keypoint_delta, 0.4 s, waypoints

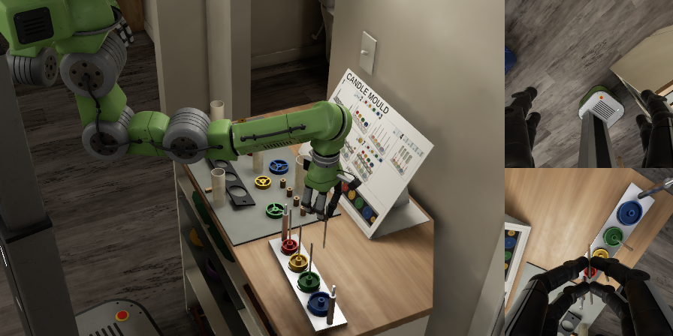R 164 1009 1140, 0 100 1, -62 1 -79, 1, tips 19 -7 147, 18 9 147, -18 6 146, -18 -7 146. L -458 951 1900, 0 100 0, 95 0 -32, 126, tips 18 74 147, 18 -74 147, -18 -74 147, -18 74 147. Base. Camera 1200, 0 61 79, 100 0 0

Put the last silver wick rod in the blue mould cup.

R496513403499501490499501503t500505498i500494498m500497499r500504499 L500500500 B500500500
